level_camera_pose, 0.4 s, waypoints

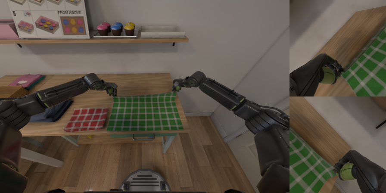R 219 481 516, -2 100 7, -28 -7 96, 0, tips 17 42 124, 22 50 126, 8 48 125, -12 47 122, -27 49 109. L -224 489 486, -1 100 0, -20 0 -98, 0, tips 16 -47 122, 27 -54 126, 4 -52 125, -12 -47 122, -27 -49 109. Base. Head 0 46. Camera 1431, 0 72 70, 100 0 0
R555620379498600507472493596000t500500500i500500500m500500500r500500500l500500500 L444622372499600500480500402000t500500500i500500500m500500500r500500500l500500500 B500500500 E500500

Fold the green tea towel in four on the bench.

R555618373497599513472487595000t502533482i496479490m498490495r500501500 L444620367500600502480502402000t503476486i493518492m501507496
